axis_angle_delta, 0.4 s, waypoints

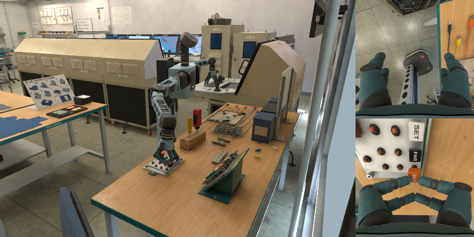R 135 -806 55, -4 -19 -98, 97 -23 0, 11, tips 19 -14 110, 19 13 108, -19 6 108, -19 -5 108. L 201 469 197, 0 0 -100, 86 -50 0, 112, tips 19 66 131, 19 -66 131, -19 -66 131, -19 66 131. Base. Camera 486 -1834 703, -25 90 -35, 97 26 -1

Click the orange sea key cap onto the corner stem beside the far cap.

right position: -0.4 -0.7 -0.2; rotation: -0.25 0.14 -0.96 3.4; gripper: 0.0; thumb: 0.0 0.6 -0.4; index: 0.0 -0.7 -0.5; middle: 0.0 -0.6 -0.4; ring: 0.0 0.6 -0.5
left position: 0.0 0.1 -0.1; rotation: -0.65 0.76 -0.04 0.1
base: 0.0 0.0 0.0
